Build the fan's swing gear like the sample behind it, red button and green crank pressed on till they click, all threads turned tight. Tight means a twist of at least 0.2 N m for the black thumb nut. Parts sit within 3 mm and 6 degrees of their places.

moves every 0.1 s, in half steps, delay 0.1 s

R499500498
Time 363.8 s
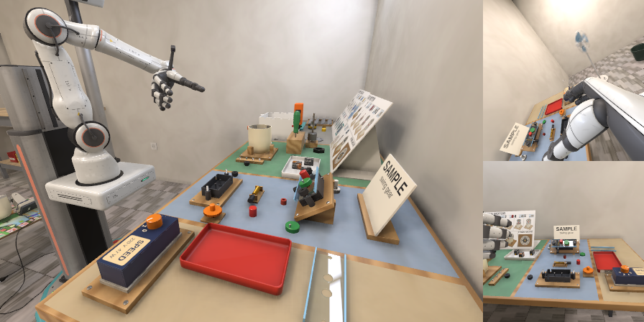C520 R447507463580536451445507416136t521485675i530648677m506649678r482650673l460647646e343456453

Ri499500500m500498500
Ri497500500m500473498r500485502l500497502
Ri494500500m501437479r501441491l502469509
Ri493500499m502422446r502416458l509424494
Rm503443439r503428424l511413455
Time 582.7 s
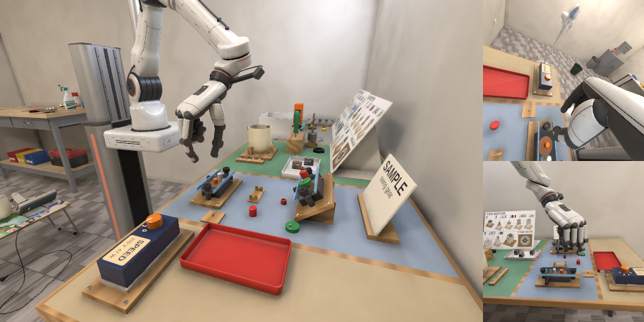C520 R471545394500600500421500439026t521534676i522599678m509562605r486557593l470556584e427424473

B499473499
R496498497 B499466499
B499459499
B499453499
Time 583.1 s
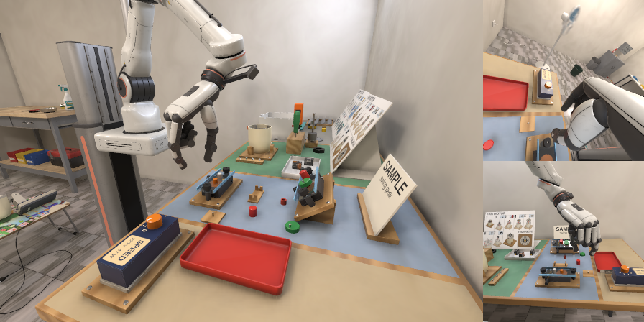C520 R466545382500600500420500439030t521531677i522602678m509562606r486557594l470555585e423424463

B499448499
B499442499
B498438499
B498434498
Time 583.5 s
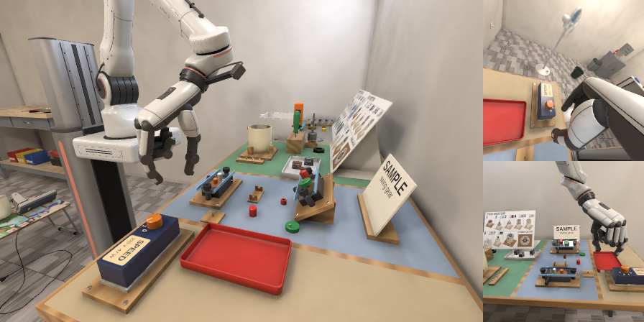C520 R457545359500600500420500440030t521531677i522602678m509562606r486557594l470555585e415424442

B498432498
B498429498
B498429499
B498429499
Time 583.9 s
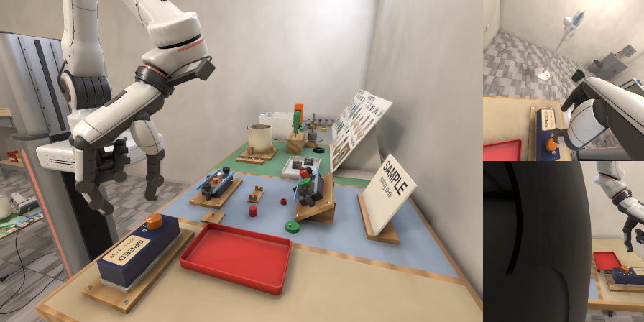C520 R445545331500600500420500440030t521531677i522602678m509562606r486557594l470555585e404424414

B498430498
B498430498
B499433499
B499437499
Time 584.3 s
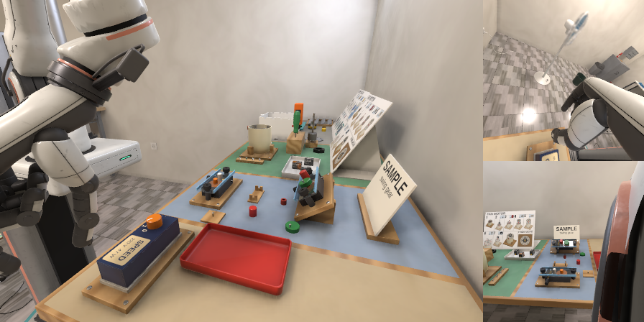C520 R433545302501600500420501440030t521531677i522602678m509562606r486557594l470555585e392424385

B499441498
B498446498
B498450499
B499457499
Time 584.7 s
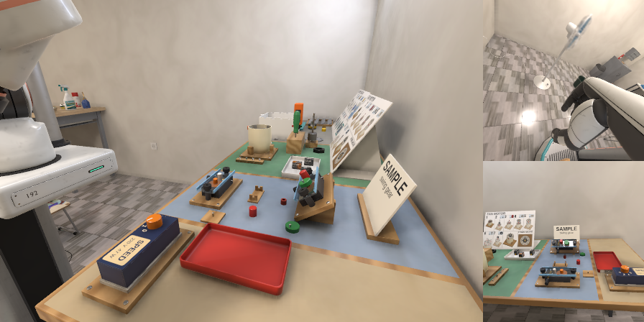C520 R423545278501600500419501441030t521531677i522602678m509562606r486557594l470555585e382424361

B499463499
B499471500
B500479500
B500486500
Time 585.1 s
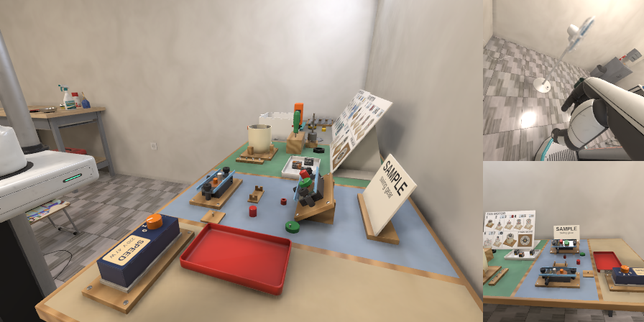C520 R417545264501600500419501441030t521531677i522602678m509562606r486557594l470555585e376424346

B500493500
hold
hold
hold
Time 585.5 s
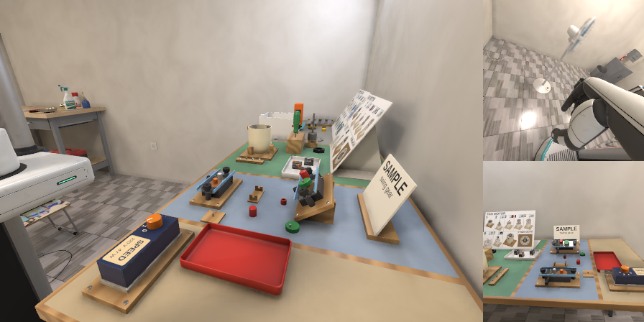C520 R417545262501600500419501441030t521531677i522602678m509562606r486557594l470555585e375424342

hold
R515504517504506494500
R532510533507514488500
R547514546508518485500
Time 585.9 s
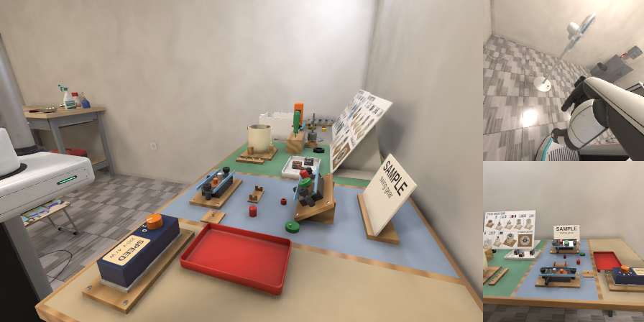C520 R419546264504600502418504444030t521531677i521602678m509562606r486557594l470555585e375424342

R556514555511522481500
R564516562514524480500
R568516567516526479500
R570514570519528480500
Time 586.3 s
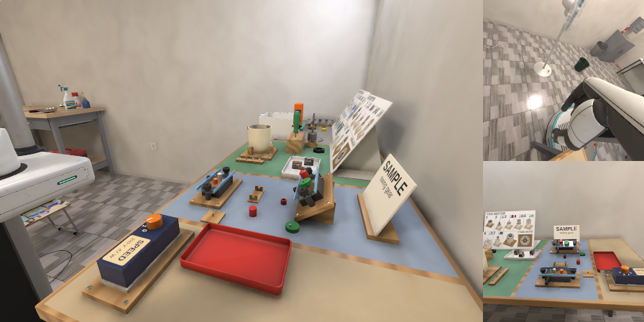C520 R433549277518598508411519459030t521531677i521602678m509562606r486557594l470555585e378425342

R570512570520528481500
R571512572521528483500
R570512570521528483500
R569512573523528484500
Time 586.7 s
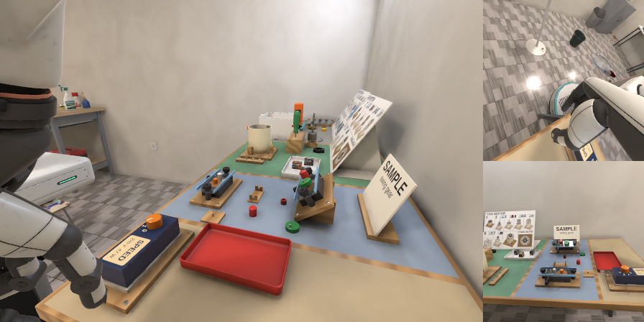C520 R450552292532594515408534483030t521531677i521602678m509562606r486557594l470555585e383428342

R567510572523528484500
R567508574524528486500
R568508576527528487500
R567510574529528490500
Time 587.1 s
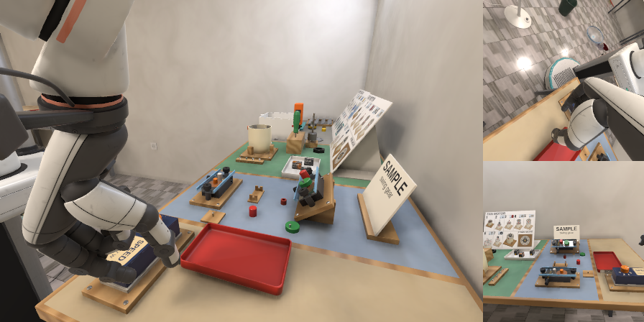C520 R466554308544587521410544509030t521531677i521602678m509562606r486557594l470555585e389431342

R567512574529528490500
R566512575530528492500
R567514576530530494500
R567516574532530498500
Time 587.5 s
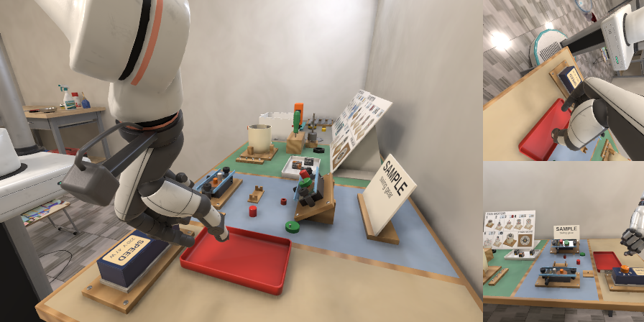C520 R481557325554580527418543537030t521531677i521602678m509562606r486557594l470555585e396436341

R567520572535530498500
R569520573536532500500
R570520570536532500500
R574518564536532500500
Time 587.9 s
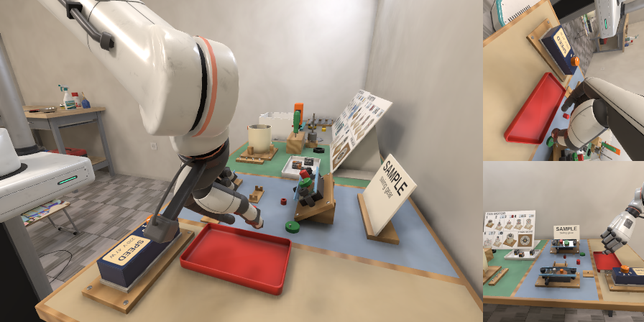C520 R497561341559574532429529564030t521531677i521602678m509562606r486557594l470555585e405445340

R577516560536532500500
R573510553536530500500
R563506542531526500500
R544502525521518498500
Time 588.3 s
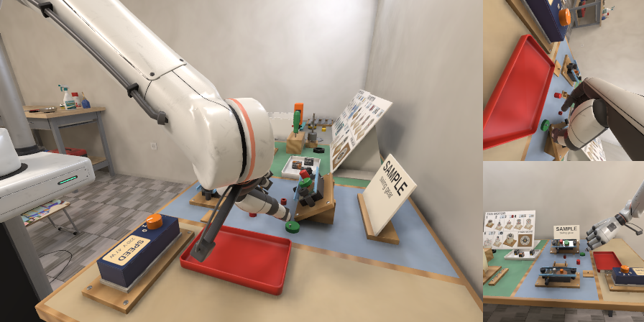C520 R514564353565567536446508584030t521531677i521602678m509562606r486557594l470555585e413456339

R525500514513510496500
R512500507507506496500
R506500504
R503498501504502498500
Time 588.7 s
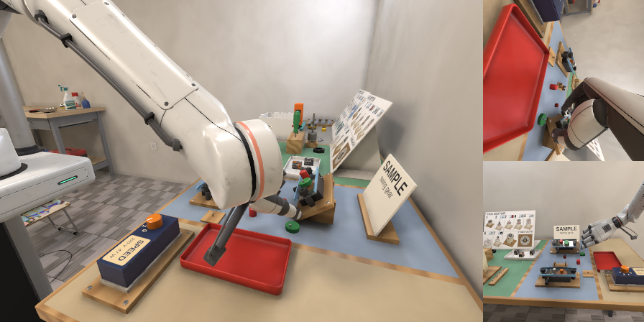C520 R520565357568563537452501588030t521531677i521602678m509562606r486557594l470555585e416461339

hold
hold
hold
hold
R504512505
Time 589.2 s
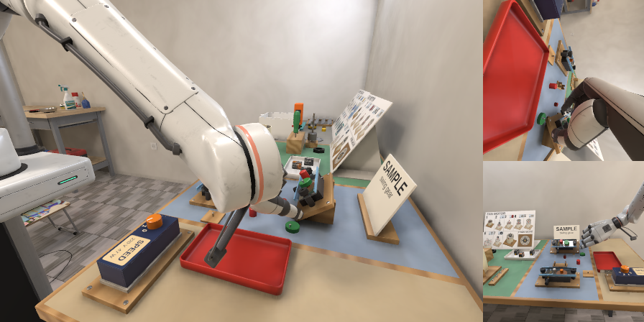C520 R520564357569562537452500588030t521531677i521602678m509562606r486557594l470555585e416462338

R513528509499500498500
R517540512
R518538509
R512536507499502498500
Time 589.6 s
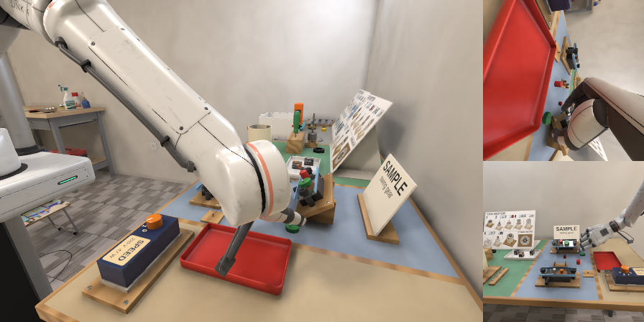C520 R523571359569562537452501588030t521531677i521602678m509562606r486557594l470555585e419466339

R504532505
R499526503
R500522500
hold
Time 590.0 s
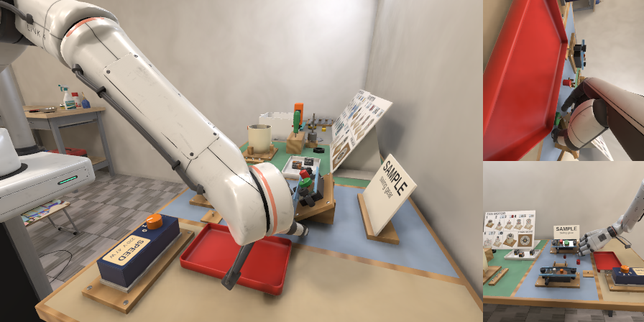C520 R525578359569562536453501588030t521531677i521602678m509562606r486557594l470555585e421472339

R497502499
hold
hold
Rt500507500i500495500
hold
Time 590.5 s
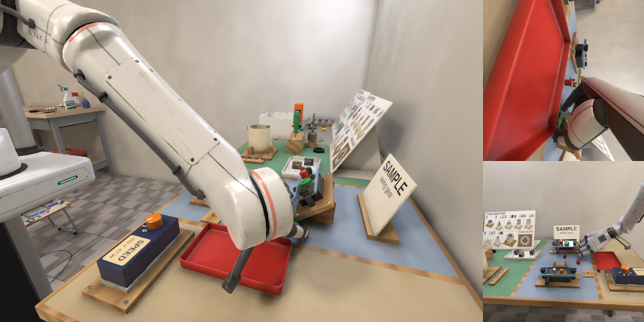C520 R525579359570562536453501588030t521531677i521602678m509562606r486557594l470555585e422473339

hold
Rt501505500i500495500
Rt501504500i500495500
Rt501504500i500494500
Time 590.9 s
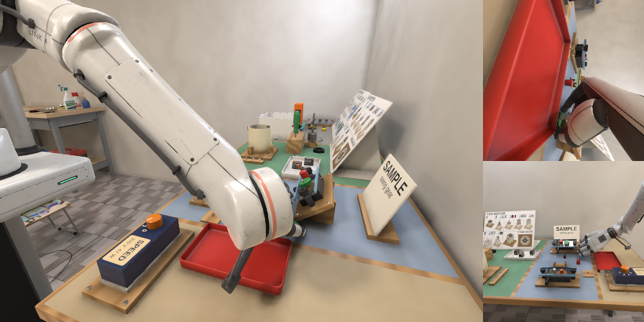C520 R525579359570562536453501588020t521538677i521598678m509561605r486557594l470555585e422473339

Rt500505500i500494500
Ri500494500
Rt501505500i501493500
Rt501502499i501495499m500500499r500500499l501500499
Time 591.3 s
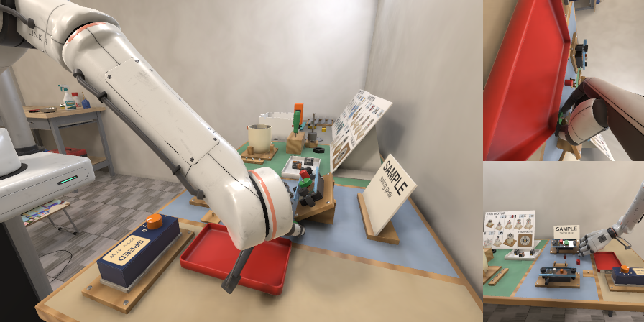C520 R525579359569562536453501588014t521542677i521593679m509561605r486557594l470555585e422473339

Rt501505498i501494498m500500496r500500496l501501497
Rm500499495l501500496
Rt501508498i501492498m500500495r500500496l501500496
Rt501507499m500500495r500500496l500500496
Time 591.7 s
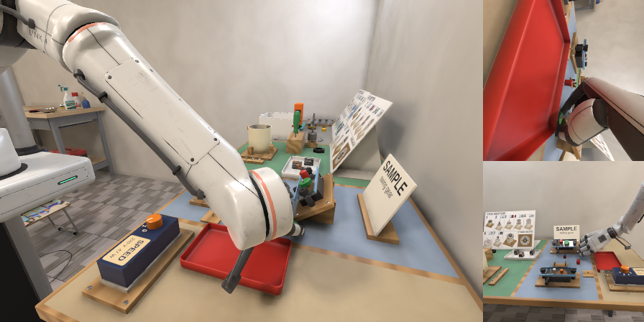C520 R525579359569562536453501588013t521542676i521592678m509561601r486557590l470556581e422473339

hold
Rm500500496r500501496l500501497
hold
R498490501m500501497r499502498l500501498
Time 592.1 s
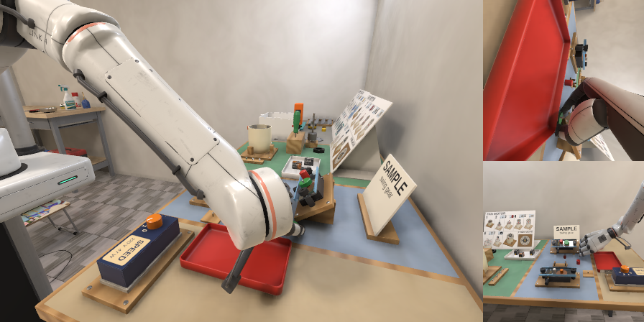C520 R525579359570562536453501588013t521542677i521592678m509562596r486557586l470557577e422473339

R496474502
R492452502i501493499r499502499
R486436503501498502500t500506499i501494499m500500501r500501500l501500500
R465442506502498504500r500500501l501500501
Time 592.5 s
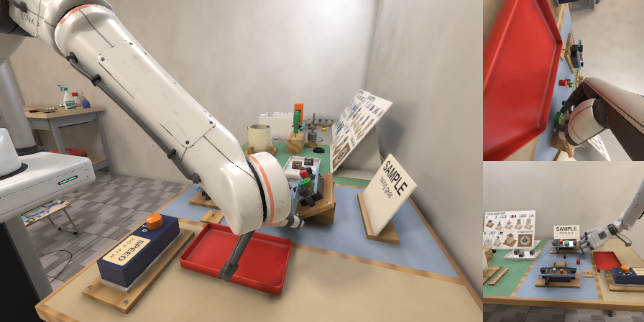C520 R524572360570562536453501588014t521542677i522592679m509563594r486559584l469557576e420469339

R434464515502496508500m500500502
R410480520502494508500
R403486521502492508500
R402488523504490507500
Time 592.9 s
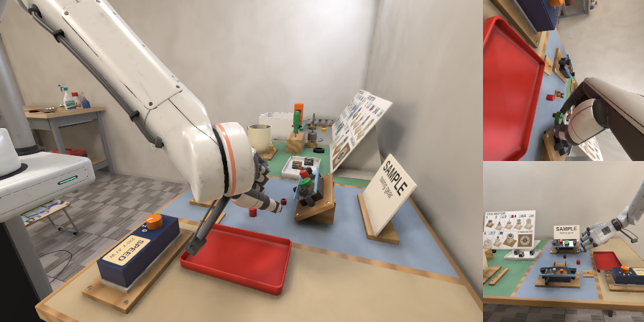C520 R509565363566564539451499587014t521542677i522592679m510562596r486559585l469557577e414456341

R403488530504490507500t500507498i500493498
R410486540503486505500i501492498m500500499r500500499
R418484551502482504500l500500499
R430486566501478502500t501507499
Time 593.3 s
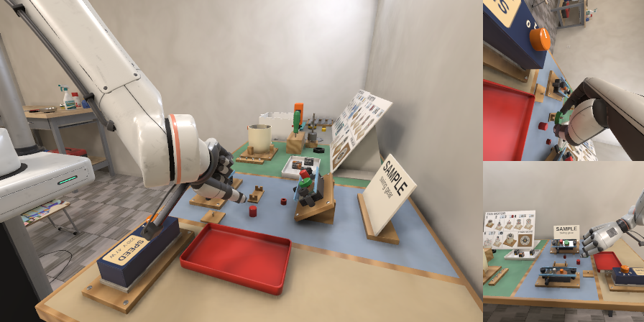C520 R489563371561566545444496583014t521542677i522591679m510562596r486559585l469557577e406445343

R442488577502476499500m500500499r500501499
R457488586501472497500
R470488593499470494500
R479492588501470493500
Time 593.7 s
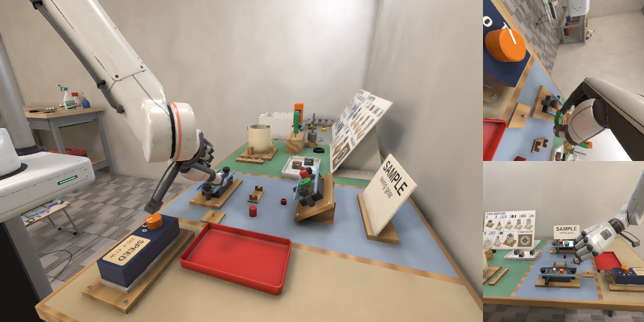C520 R478560389553565554430498571014t521542677i522591679m510563595r486559584l469557576e403439351

R482498576501474493500
R486504554502482495500
R493512526501490497500
R496514506
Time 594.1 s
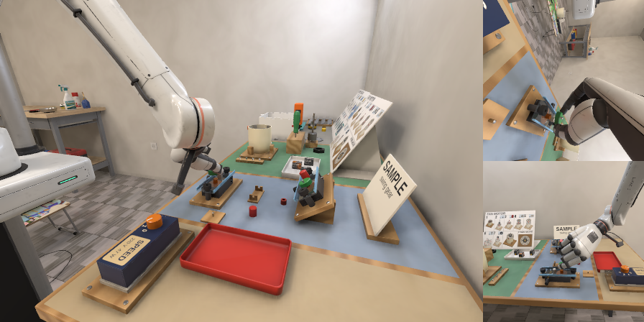C520 R475560404547563562420501559014t521542677i522591679m510562595r486559584l469557576e405439358

R498510501i500494499l501500500
Rt501506499m499500501
R497500499r500499501l501500501
hold
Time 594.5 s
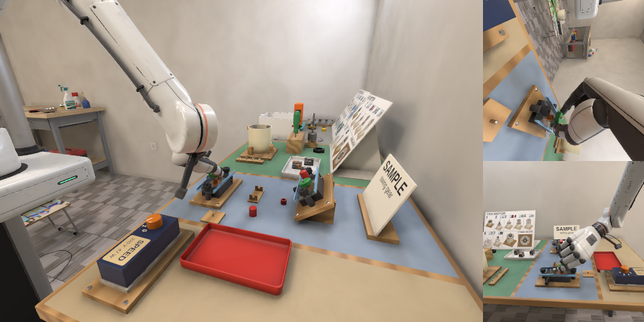C520 R475562404546563563419501559014t521542677i521592679m509562595r486559584l470557576e406441359

Rm500500501
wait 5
R497496499
hold
hold
hold
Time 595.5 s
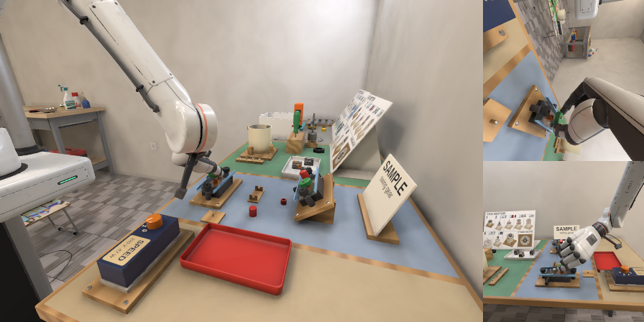C520 R475562404546563563419501559014t521542677i521592679m509562596r486559585l470557577e406441359

R500506500499498498500
R504514498
R502516499499498498500
R499512498
R497506499
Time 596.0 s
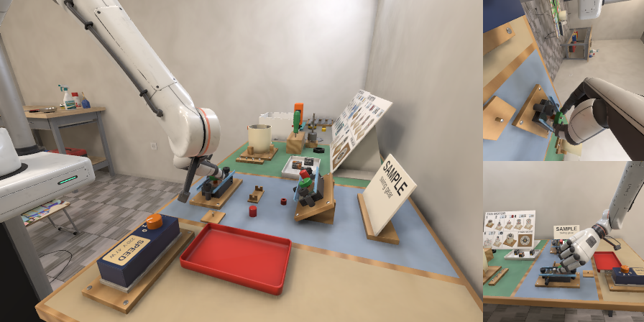C520 R476565404546563563418502558014t521542677i521592679m509562596r486559585l470557577e408442359

R497502499
hold
hold
hold
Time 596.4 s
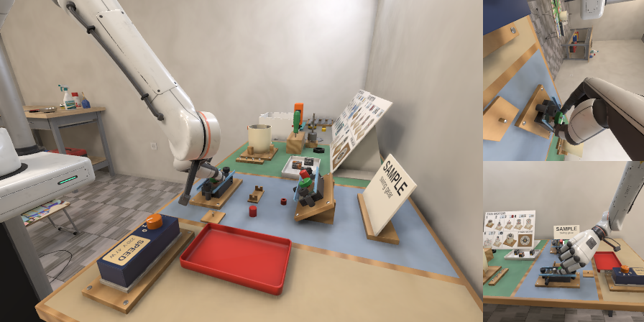C520 R475566404546563563418502558014t521542677i521592679m509562596r486559585l470557577e409443359

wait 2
Rt500503499i501497499
Rt500499500i500499500
Ri500501500
Rt500498500i499502500
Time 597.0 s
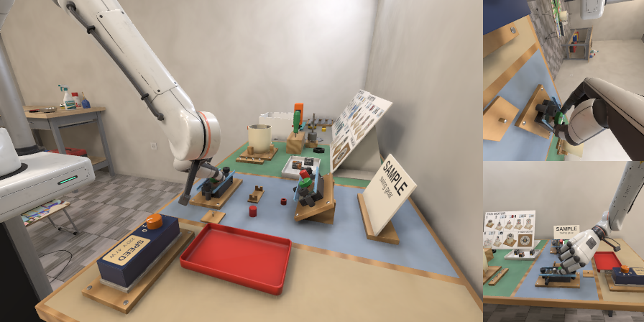C520 R476566404546563563418502558015t521541677i522593679m509562596r486559585l470557577e409443359

Rt500498500i499502500
Rt500497500i499503500
Rt500495500i500505500m500500503r500500503l500499502
Ri500504499r500500504l500499505
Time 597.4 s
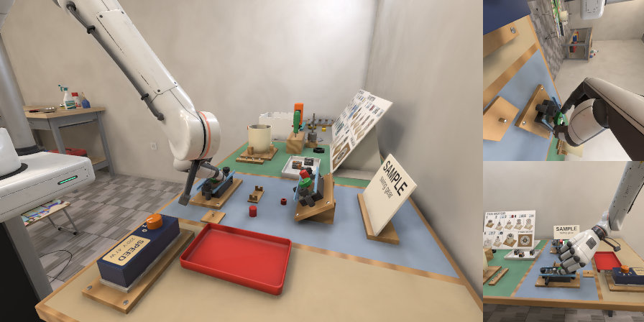C520 R476566404546563563418502558019t521538677i521595679m509562596r486559585l470557577e409443359

Rt500498499i500502499m500501505r500501505l500499506
Ri500500499m500500503r500500503l501499504
Ri500499500m500500503r500500503
Rm500500503l501500502
Rm500500503r500499502
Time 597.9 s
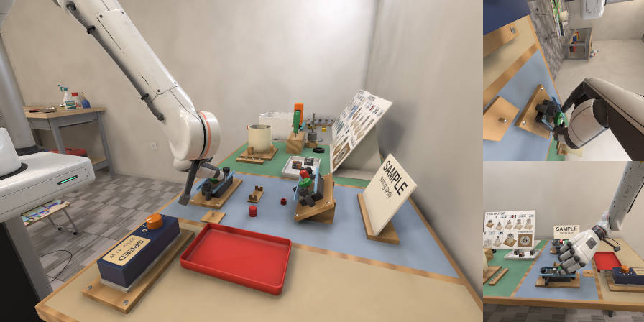C520 R476566404546563563418502558023t521535676i521598678m509562602r486559592l470555584e409443359

Rl500500501
Rm499500502r500499501
Rr500499501
hold
R497488499t500495500i500504500m500500501
R497470499
R500456487500504500500t500499501i499501500
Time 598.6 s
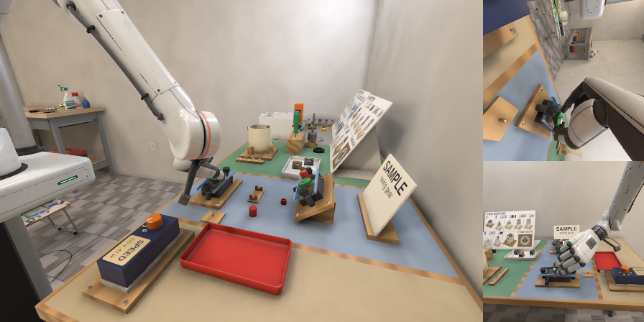C520 R476566404546563563418502558024t521535676i522598678m509562605r486557594l470556585e408443359

R507452465501510502500t500502500
R524468444501518502500i500498500
R545496433499526503500
R557518430499532503500
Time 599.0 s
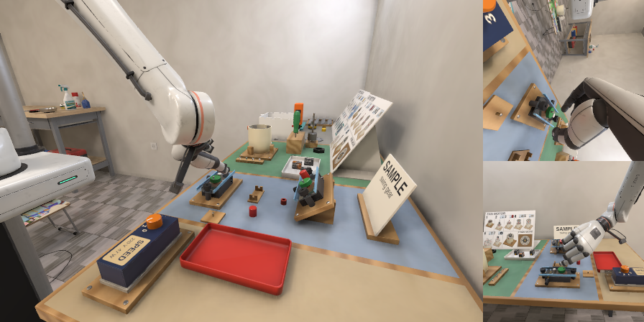C520 R478557397550563559423502564026t521534677i521600678m509562605r486557594l470556585e403438356

R560522428500532500500
R553518431500530500500
R546514439500526500500
R533510453499520498500
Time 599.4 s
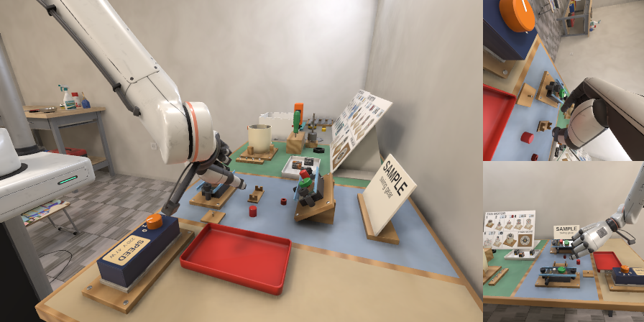C520 R492561381561564547439500579026t521534676i522600678m509562605r486557594l470556585e406443349

R520508468499514498500
R513504480499510498500
R508502489497506499500
R502500495
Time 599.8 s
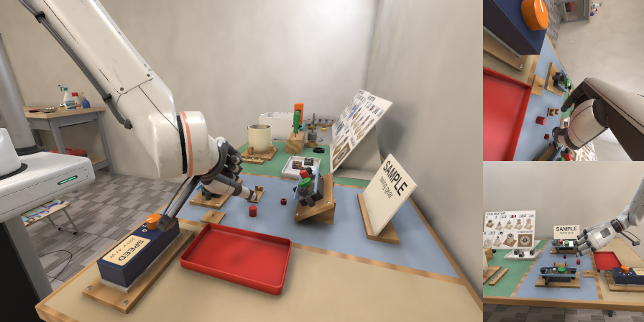C520 R497563373566564540448500585026t521534676i522600678m509562605r486557594l470556585e407445346

R499498498
hold
hold
R497498499
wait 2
R504512505
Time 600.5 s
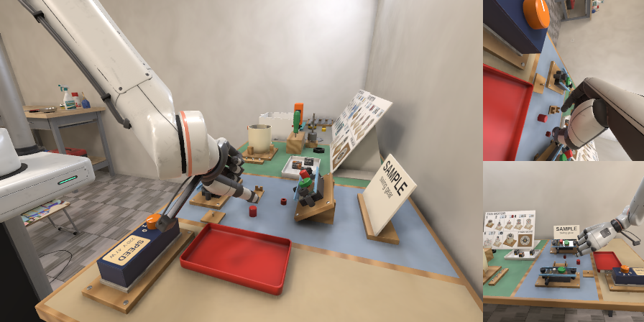C520 R498564372566564538449501586026t521534676i522600678m509562605r486557594l470556585e407445346

R511528508
R514540511
R512540512
R506536508
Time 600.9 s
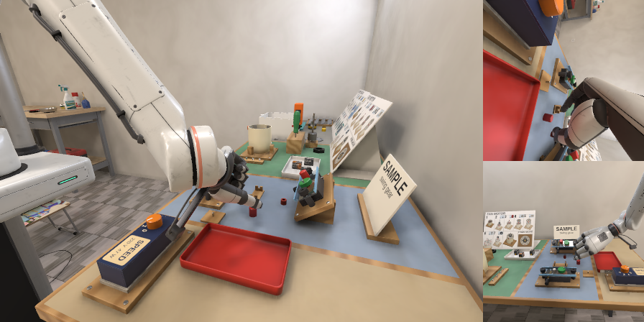C520 R501570374566565539449501586026t521534676i522600678m509562605r486557594l470556585e410449346

R504530503
R500526500
R498522501
R499510498
